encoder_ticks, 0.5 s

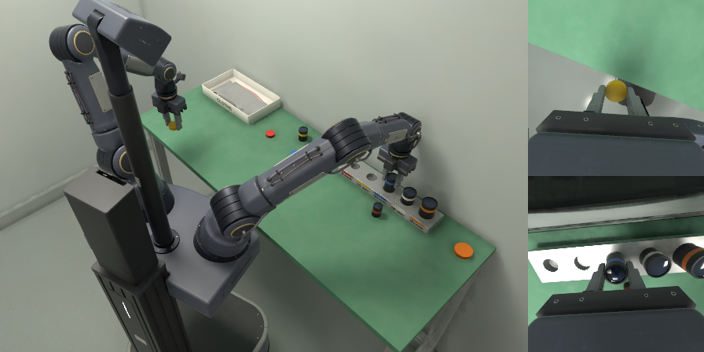R joints 34 43 13 64 -29 67 2, 528 -485 920, 0 0 -100, -30 -95 0, 37. L joints -10 8 -13 122 -24 52 13, 349 256 981, 0 1 -100, 0 -100 -1, 38. Torso joints 530. Base. Camera -549 -680 2002, 59 37 -72, 52 -86 -2
2440,2540,2194,2780,1716,2809,2070,37,1933,2141,1903,3434,1775,2635,2193,38,530,0,0,2048

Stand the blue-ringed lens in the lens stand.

2442,2549,2190,2787,1713,2793,2072,0,1933,2141,1903,3434,1775,2635,2193,28,530,0,0,2048
